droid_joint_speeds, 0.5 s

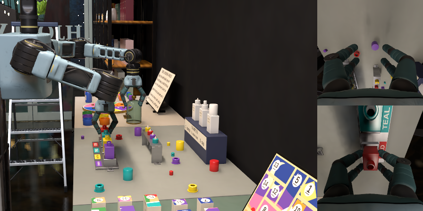R joints 68 -3 -91 90 -112 90 92, 335 112 72, 0 0 -100, -100 -2 0, 28, tips 19 -21 131, 19 24 131, -19 23 131, -19 -21 131. L joints 86 63 -90 101 -93 86 37, 477 304 150, 0 0 -100, 100 -1 0, 53, tips 19 34 131, 19 -35 131, -19 -35 131, -19 35 131. Torso joints 795. Base. Camera 238 -1669 523, 18 97 -19, 98 -18 2

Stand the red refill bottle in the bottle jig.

[0.05, 0.01, 0.06, 0.05, 0.05, 0.07, 0.02, 0.73, 0.000, -0.038, 0.013, 0.000, 0.058, 0.021, 0.000, 0.059, 0.023, 0.000, -0.054, 0.021, 0.00, -0.01, 0.00, 0.00, 0.00, 0.00, -0.01, 0.60, 0.000, -0.010, 0.000, 0.000, 0.015, -0.001, 0.000, 0.015, -0.001, 0.000, -0.015, 0.000, 0.000, 0.000, 0.000, 0.000]
